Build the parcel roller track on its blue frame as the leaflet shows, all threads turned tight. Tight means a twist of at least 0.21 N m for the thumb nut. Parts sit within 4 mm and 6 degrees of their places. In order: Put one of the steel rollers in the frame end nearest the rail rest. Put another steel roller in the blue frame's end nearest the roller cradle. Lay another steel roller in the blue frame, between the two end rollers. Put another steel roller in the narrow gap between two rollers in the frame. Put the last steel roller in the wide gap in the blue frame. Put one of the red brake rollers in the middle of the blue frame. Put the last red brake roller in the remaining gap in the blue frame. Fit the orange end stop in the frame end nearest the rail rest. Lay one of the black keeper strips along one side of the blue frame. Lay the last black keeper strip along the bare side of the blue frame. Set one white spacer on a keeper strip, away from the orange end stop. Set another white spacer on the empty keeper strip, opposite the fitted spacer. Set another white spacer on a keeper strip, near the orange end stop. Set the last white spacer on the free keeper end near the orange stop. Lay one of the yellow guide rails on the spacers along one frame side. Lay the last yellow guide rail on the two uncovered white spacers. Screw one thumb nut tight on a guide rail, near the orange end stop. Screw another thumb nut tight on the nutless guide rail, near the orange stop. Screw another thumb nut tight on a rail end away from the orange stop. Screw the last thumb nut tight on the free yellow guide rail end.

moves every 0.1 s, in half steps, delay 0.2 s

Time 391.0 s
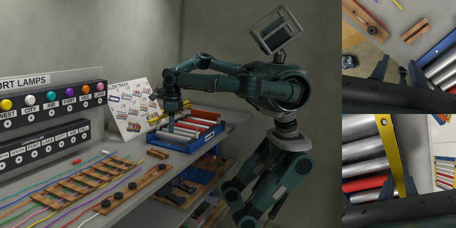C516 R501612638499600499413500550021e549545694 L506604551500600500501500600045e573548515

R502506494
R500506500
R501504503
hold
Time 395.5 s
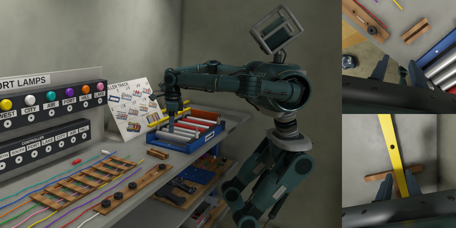C516 R500626754499600499413499550029e572558737 L506604551500600500501500600045e573548515

R517530530
R516528527
R516524527
R513522524
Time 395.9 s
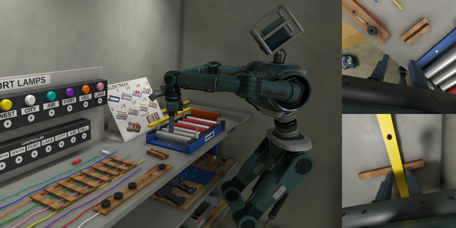C516 R503631758499600499413499550029e574560738 L506604551500600500501500600045e573548515

R508514513
hold
hold
R500500500500500500480
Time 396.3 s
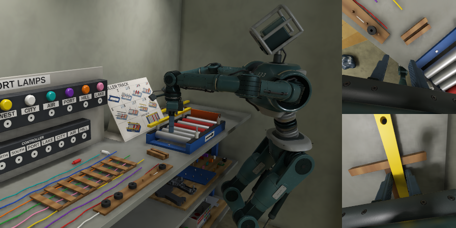C516 R505635763499600499413499550029e575563739 L506604551500600500501500600045e573548515

hold
hold
hold
hold
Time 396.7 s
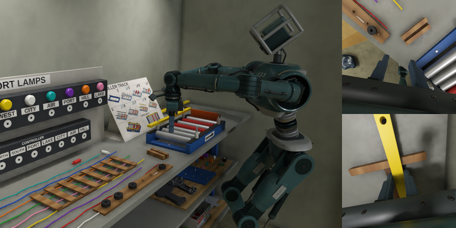C516 R505635763499600499413499550022e575563739 L506604551500600500501500600045e573548515

hold
R500466500
R500432500e509464505
R501404498
R504396489
R510406461
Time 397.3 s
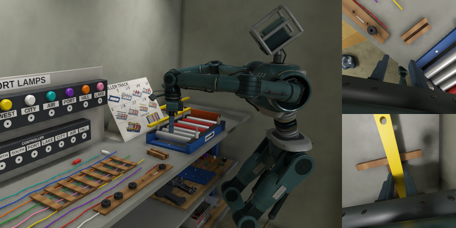C516 R505625762499600499413499550021e576559740 L506604551500600500501500600045e573548515

R520430433
R526460410
R530484398
R530496394
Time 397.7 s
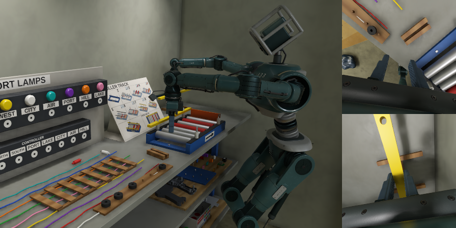C516 R508607752498600500413499550021e582551743 L506604551500600500501500600045e573549515

R531498392
R531498392e508492503
R531498392e499486497
R531498392
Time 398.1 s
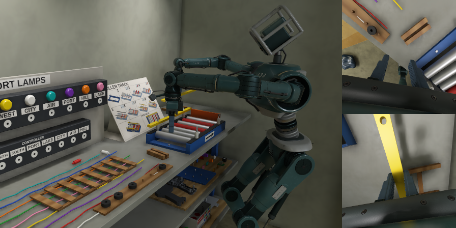C516 R515606730498600500413499550021e588551747 L506604551500600500501500600045e573549515

R531498392
R531498392
R531496392
R531496392
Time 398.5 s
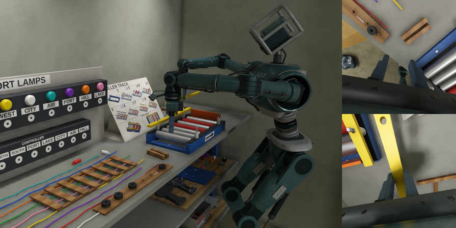C516 R521606707499600500413499550021e587548746 L506604551500600500501500600045e573548515

R531496392e460476469
R530496394e458472464
R530496394e452474455
R530496394e450476450
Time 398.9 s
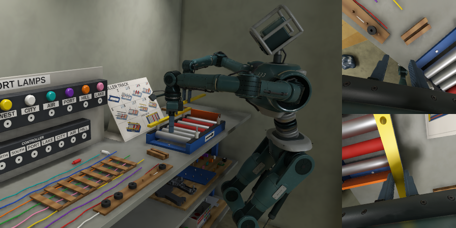C516 R528605683499600500413499550021e580545740 L506604551500600500501500600045e573548515

R530496394e447476440
R530496394e449476435
R530496394e450476427
R530496394
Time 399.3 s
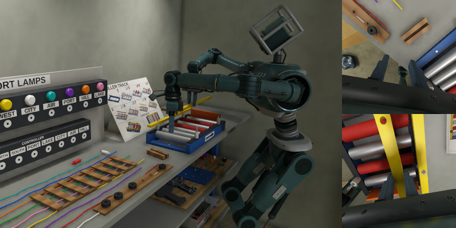C516 R534604660499600500413499550021e569539729 L506604551500600500501500600045e573548515

R530496394
R532498395
R530496394
R530496394e472484401
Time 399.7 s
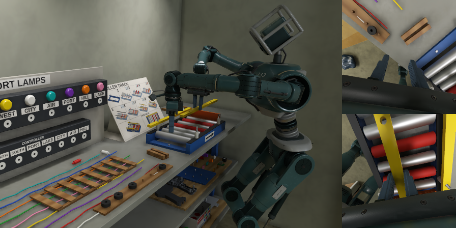C516 R541604637499600500413499550021e559535712 L506604551500600500501500600045e573548515

R529498398e480486401
R523514419
R515530446
R508534473
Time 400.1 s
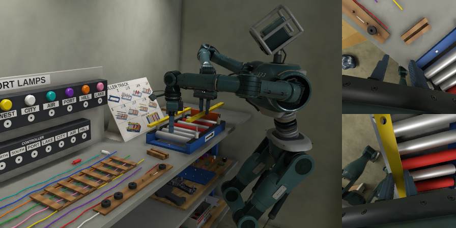C516 R548603615499600500413499550021e552532691 L506604551500600500501500600045e573548515

R501528492
R499516502
hold
hold
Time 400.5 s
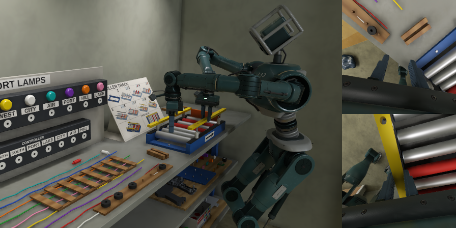C516 R549610610499600499413500550021e550535683 L506604551500600500501500600045e573548515

hold
R500500500
R501502498503500499500
R501506498
R500508500
R500510500
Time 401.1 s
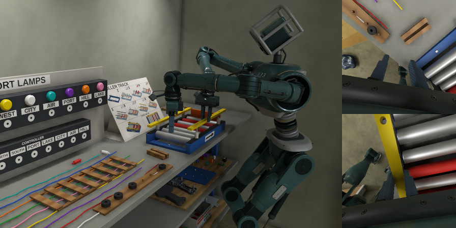C516 R549611610499600500413500550021e550535683 L506604551500600500501500600045e573548515

R500508500
hold
R500502500
hold
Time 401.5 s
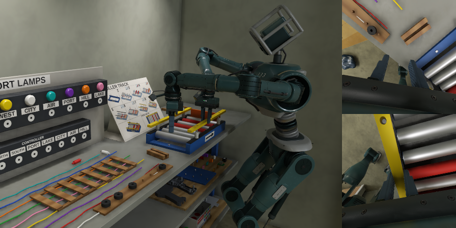C516 R549612610500600500413500550021e550536682 L506604551500600500501500600045e573548515

hold
R498510499
R496518499
R502516501
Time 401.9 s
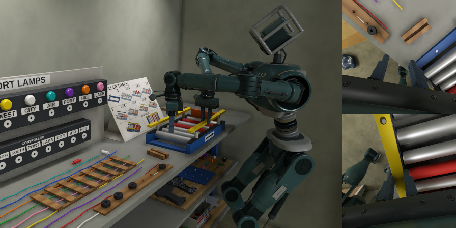C516 R549613610500600500413500550021e549537682 L506604551500600500501500600045e573548515

R506508502
R506510502
R500512500
hold
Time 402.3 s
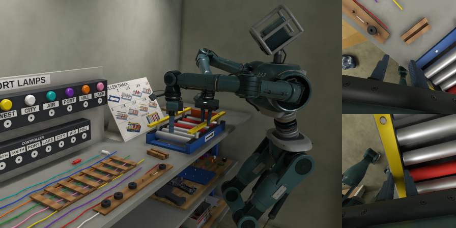C516 R549615610499600500413499550021e549538682 L506604551500600500501500600045e573548515

hold
hold
R500506500 L492506469
R500510500 L482514438
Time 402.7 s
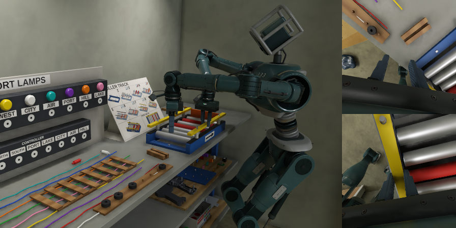C516 R549616610500600500413500550021e549538681 L506604551500600500501500600045e573548515

R500508500 L476530419
R500504500500500500511 L474546418
L477566428
R500498500 L482576443
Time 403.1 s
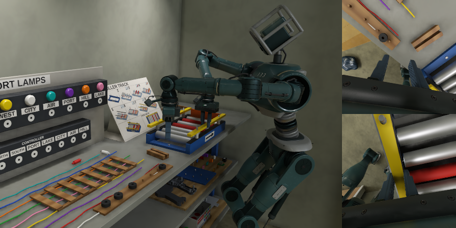C516 R549618610500600500413500550021e549539681 L502609538500600501501499600045e573551513

R499470504 L488576457
R497438508 L491564471
R498416523 L497536486497500501500
R496410539
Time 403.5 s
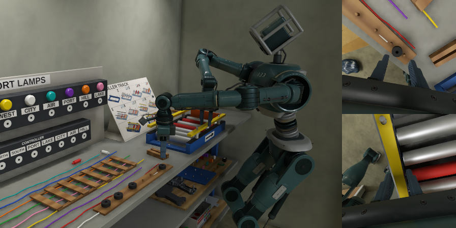C516 R549614610500600500413500550032e549538682 L499624527500600501501499600045e572559514

R494414557e528458563
R492418569
R492422574 L500500500
R494424575
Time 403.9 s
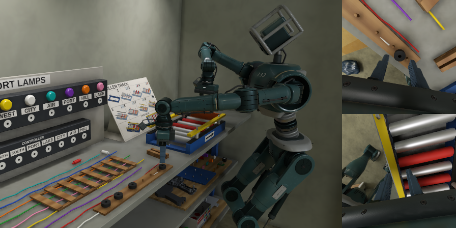C516 R548595620499600500413500550032e553530692 L498627526500600500501500600045e572561514

R494424575
R492424574
R491426573
R490426575
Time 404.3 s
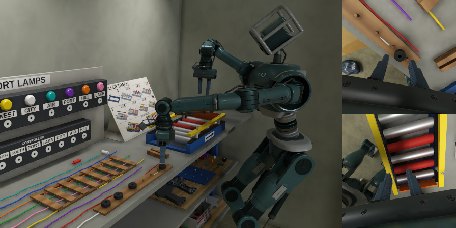C516 R547578636499600500413500550032e561525708 L498627526500600500501500600045e572561514

R492424576e542488547
R492424574
R492424574
R492426574e538486529
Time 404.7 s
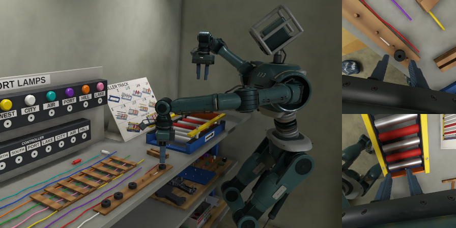C516 R545562652499600500413500550032e570523720 L498627526500600500501500600045e572561514

R494436564e544474520
R495450549e541470511
R497472526e524480504
hold
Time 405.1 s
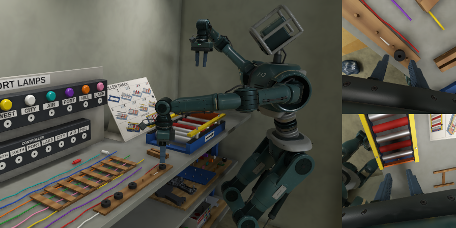C516 R544547667499600500413500550032e579520727 L498627526500600500501500600045e572561514

hold
hold
R500500500
hold
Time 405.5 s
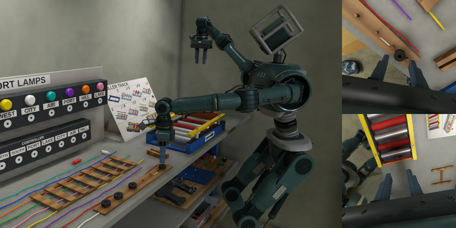C516 R543545669499600500413500550032e582518728 L498627526500600500501500600045e572561514

L499510502
L499530504
L499542502
L500542500
L498528499
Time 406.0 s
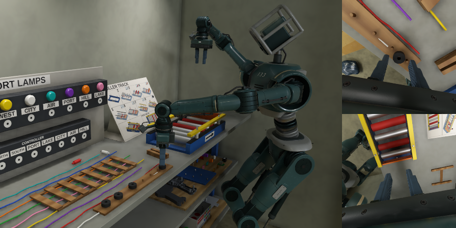C516 R543545669499600500413499550032e582518727 L498631526500600500501500600045e572562514

hold
L500512500500500500472
hold
hold
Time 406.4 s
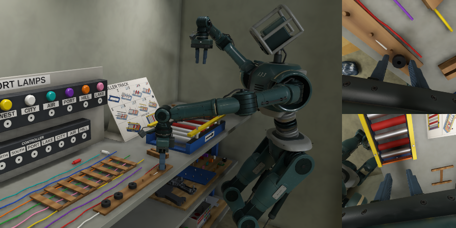C516 R544545669499600500413499550032e582517727 L498635526500600500501500600044e571564515

hold
hold
hold
hold
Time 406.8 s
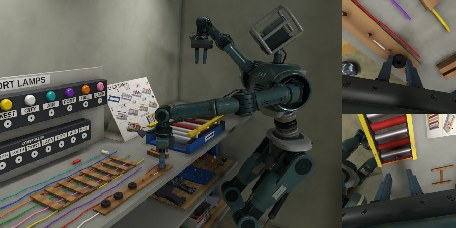C516 R544545669499600500413499550032e582518728 L498635527499600501501499600028e571565515

hold
L500478494
L499442496
L499404504
L504390508502498501500
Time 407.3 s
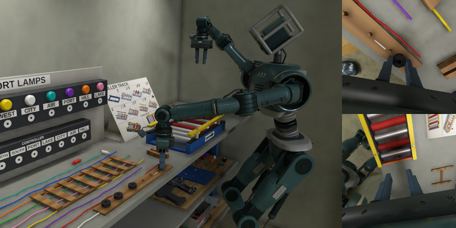C516 R543545669499600500413499550032e582518727 L498633526500600500501500600027e571564515

L513396524502494501500
L526410546501492498500e513450492
L541440570501486498500
L551466589500482500500
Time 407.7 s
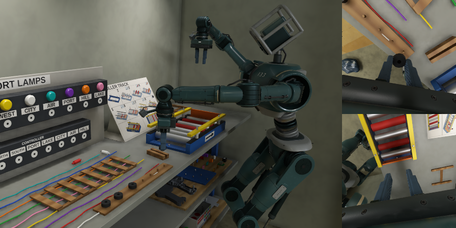C516 R543545669499600500413499550032e582518727 L499612528499600501499499600027e573554513

L557486595500480500500
L558490598501480498500
L556490597501480498500
L556490597501480498500
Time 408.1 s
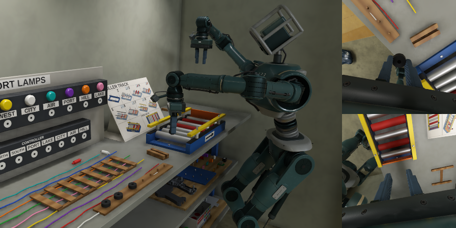C516 R543545669499600500413499550032e582518727 L510603546499600500487500599027e577548510

L558490598503478499500
L558490598503478499500e485478524
L558490598500480500500
L558490598500480500500
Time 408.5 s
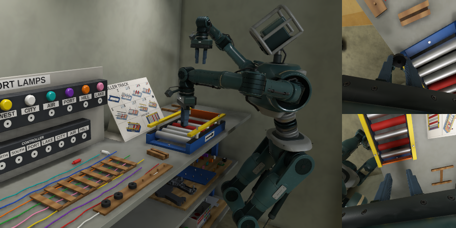C516 R543545669499600500413499550032e582518727 L522601566499600500472500596027e575545513

L558490598500480500500
L556490597501478498500
L556490597501478498500
L558490598500480500500
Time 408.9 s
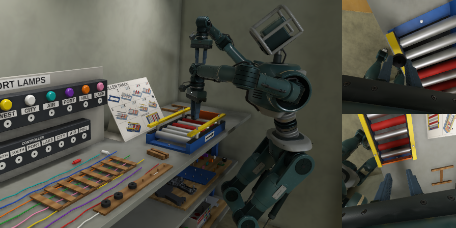C516 R543545669499600500413499550032e582518727 L535599587499600500458500591027e571540521

L559490596500480500500
L557490595503478499500e480470580
L558490598503478499500e483472583
L558490598500480500500e487474589
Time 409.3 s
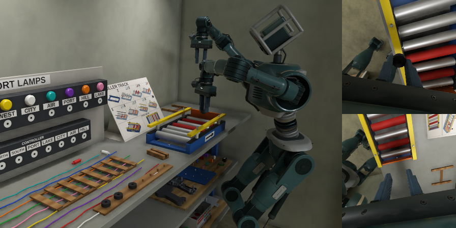C516 R543545669499600500413499550032e582518727 L548597608499600499445500583027e564536535

L558488598500480500500
L555488594503480499500
R500500500 L549490582503482499500
L539494563500486500500
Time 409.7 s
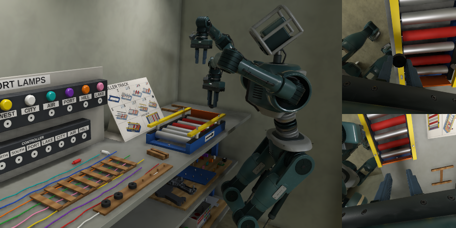C516 R543545669499600500413499550032e582518727 L560595628500600499432500574027e562530554

L522496538500492500500
hold
hold
hold
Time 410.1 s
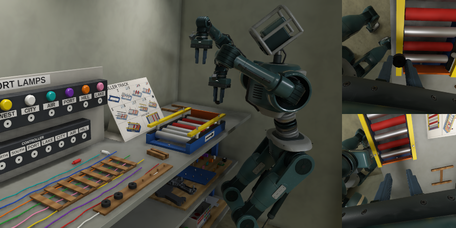C516 R543545669499600500413499550032e582518727 L569593642500600499425500566027e562527568

hold
hold
B501501496
B502506485
B505512470
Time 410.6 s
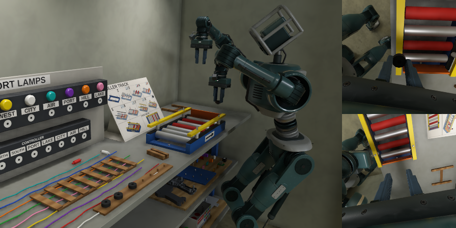C516 R543545669499600500413499550032e582518727 L569593642500600500425500566027e562527568

B507517454
B510521442
B511524434
B512526430
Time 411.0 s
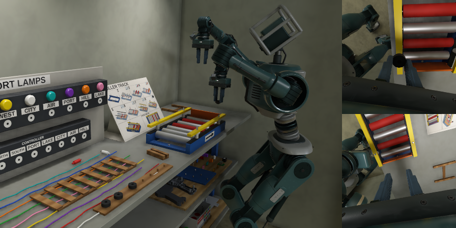C516 R546545672499600500418499557032e589518727 L569593643500600500431500572027e557527570

B512525429
B512524434
B510521442
B508517454
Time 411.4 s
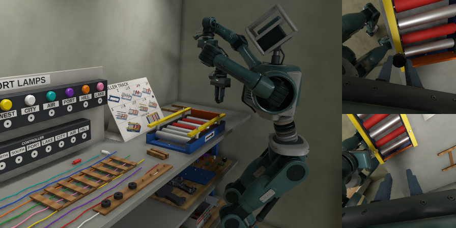C516 R554545679499600500431499572032e607518725 L570593646500600500447500585027e543527577

B505511468
B502505484
hold
hold
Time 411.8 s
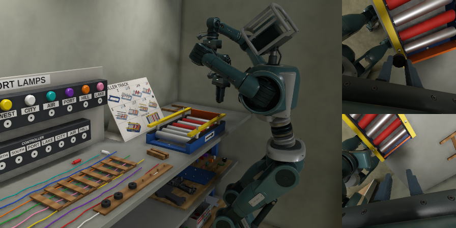C516 R560545684499600500442499581032e619518720 L571593648500600500460500591027e535527584

hold
hold
L501518503500502500500
L503536503
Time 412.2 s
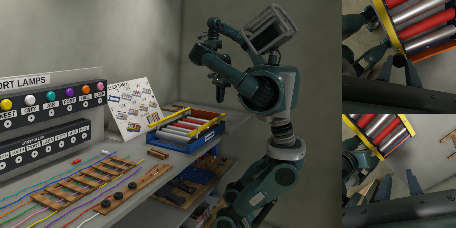C516 R560545684500600500443499582032e620518720 L572593649500600500460500592027e535527585

L504538501
L502528501
L500514500
L500504500
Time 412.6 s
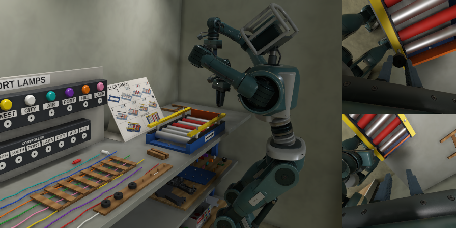C516 R560545684500600500443499582032e620518720 L572599649500600500461500592027e534529586

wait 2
L502480501
L503464503
L503482503
L504512501
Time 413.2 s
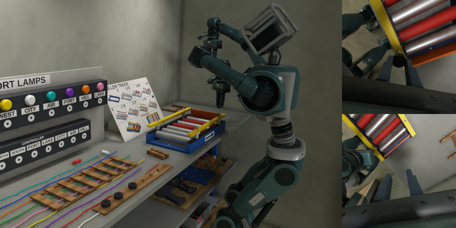C516 R560545684500600500443499582032e620518720 L572599649500600500461500592027e534529586

L502524501
L500522500
L500512500
L500504500
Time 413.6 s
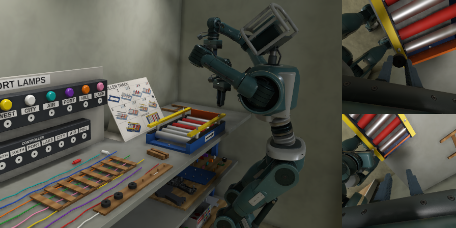C516 R560545684500600500443499582032e620518720 L573599650500600500461500592027e535529587

hold
hold
L500514500
L500530500
L500536500
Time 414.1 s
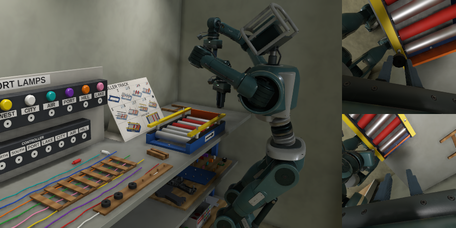C516 R560545684500600500443499582032e620518720 L573601650500600500461500592027e534530587

L500532500
L500520500
hold
hold
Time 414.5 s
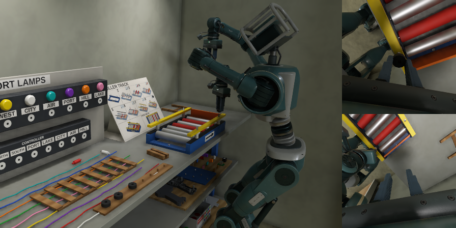C516 R560545684500600500443499582032e620518720 L573607650500600500461500592027e534533589

hold
L500500500
L500502500
L500506500
L500510500
L500512500
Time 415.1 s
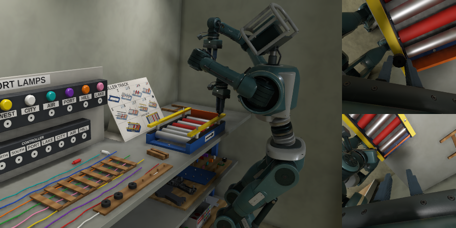C516 R560545684500600500443499582032e620518720 L573609650500600500461500592027e534533589

L500512500
L500510500
L500510500
L500510500
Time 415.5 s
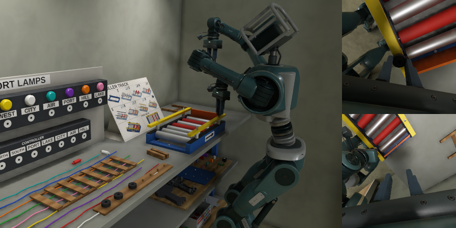C516 R560545684500600500443499582032e620518720 L573611650500600500461500592027e534534589

L500508500
L500500500
hold
hold
hold
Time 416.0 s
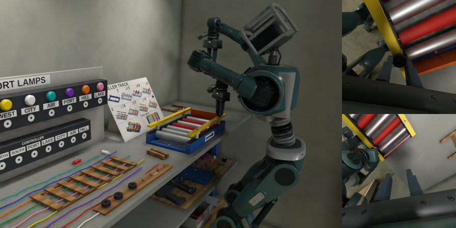C516 R560545684500600500443499582032e620518720 L573612650500600500461500592027e534535590

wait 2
L502500501500544500500
L503500499500588500500
L501500498500606500500
L501500498500606500500
L501500498500606500500
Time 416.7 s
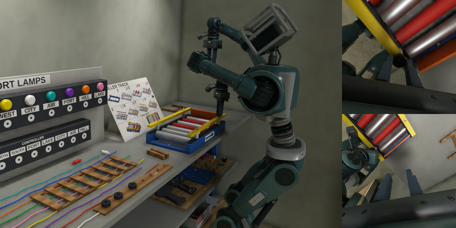C516 R560545684500600500443499582032e620518720 L573612650500600500491500600027e533537589

L501500498500604500500
L501500498500606500500
L499500496498606499500
L499500497498606499500
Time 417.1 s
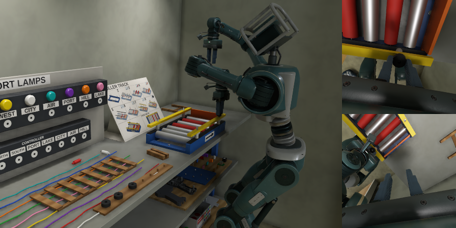C516 R560545684500600500443499582032e620518720 L573612649500600500563500577027e531541589

L499502497500606500500
L499502497500606500500
L499502497498606499500
L499502497498606499500
